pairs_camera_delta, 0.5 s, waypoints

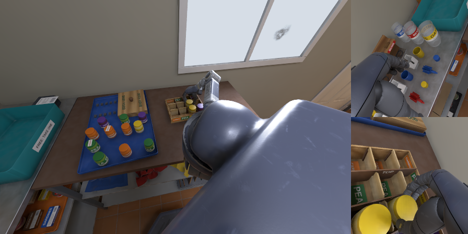R 98 -109 889, -1 66 75, -86 -39 33, 41, tips 16 18 124, 24 73 125, 6 74 126, -10 43 56, -22 42 51. L -528 324 128, 0 68 73, 90 32 -29, 96, tips 15 12 123, 21 -106 124, 4 -106 125, -13 -107 122, -28 -104 102. Base. Head -56 47. Camera 661, 0 -68 -73

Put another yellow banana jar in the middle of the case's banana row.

R: position x=+0 y=-1 z=-1 grip=+9 thumb thumb_x=+0 thumb_y=-5 thumb_z=+0 index index_x=+0 index_y=+5 index_z=+0 middle middle_x=+0 middle_y=+5 middle_z=+0 ring ring_x=+0 ring_y=+0 ring_z=-1 little little_x=+1 little_y=-1 little_z=+1 | L: position x=+0 y=+0 z=+0 rotation rx=+0.0 ry=+0.1 rz=-0.1 | base forward=+0 left=+0 turn_left=+0.0
